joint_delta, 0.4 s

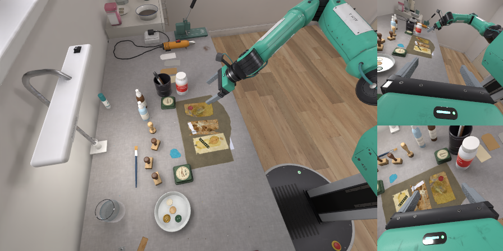R joints 16 98 -27 125 -127 52 63, 522 -505 135, 63 -16 -76, -24 -97 0, 110. L joints 38 34 -27 103 120 -76 136, 528 88 205, -22 -96 -18, -96 18 21, 110. Torso joints 523. Camera 681 -1 706, -6 -52 -85, -99 16 -3

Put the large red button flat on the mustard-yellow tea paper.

done
